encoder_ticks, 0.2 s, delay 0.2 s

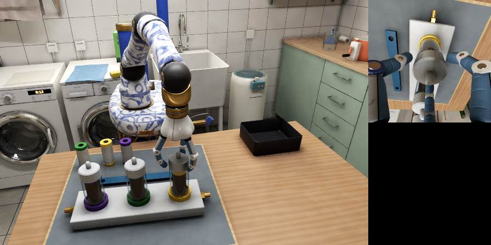R joints -17 45 -7 65 5 71 33, 624 133 1032, 0 0 -100, 93 -38 0, 66, tips 0 -41 146, 35 21 146, -35 20 146. Torso joints 582. Base. Camera 1278 70 1507, -88 11 -47, 13 99 -2
1851,2556,1965,2787,2107,2851,2420,66,0,-41,146,35,21,146,-35,20,146,582,0,0,2048

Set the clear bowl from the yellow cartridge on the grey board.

1773,2568,1818,2791,2216,2857,2955,67,0,-42,146,36,21,146,-36,20,146,582,0,0,2048
